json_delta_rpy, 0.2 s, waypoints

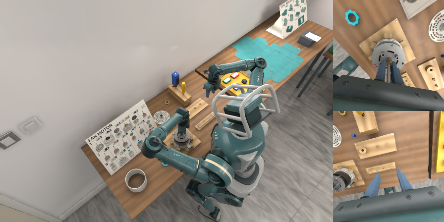R 318 -292 994, 0 1 -100, -26 -97 -1, 45. L 347 16 909, 0 0 -100, 51 -86 0, 14. Base. Camera -11 625 2147, 35 -46 -82, -83 -56 -4

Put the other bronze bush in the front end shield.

{"right": {"position": {"x": 0.2, "y": 0.5, "z": 0.2}}, "left": {"position": {"x": 0.0, "y": 0.0, "z": -2.0}, "rotation": {"roll": 0.0, "pitch": -0.1, "yaw": -0.8}, "grip": 0.00}, "base": {"forward": -0.1, "left": 0.0, "turn_left": 0.0}}
